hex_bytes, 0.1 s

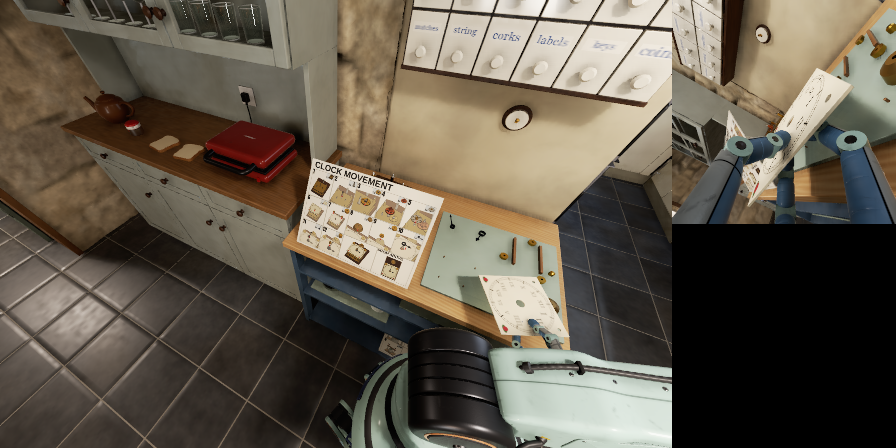R 477 620 222, -2 -10 99, 1 99 10, 14, tips 0 0 144, 18 14 146, -18 13 147. Base. Camera 1529, 0 75 66, 100 0 0

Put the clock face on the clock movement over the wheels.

8187AF8FB7F47BA800DA7800800800800800800800800800800800800
